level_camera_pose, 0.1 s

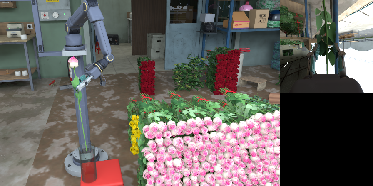R -323 406 1204, -66 50 -56, 64 0 -76, 42. Camera 1288, 0 35 94, 100 1 0
R419601551434550444564500424042

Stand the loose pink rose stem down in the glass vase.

R419613551434550444565500424042
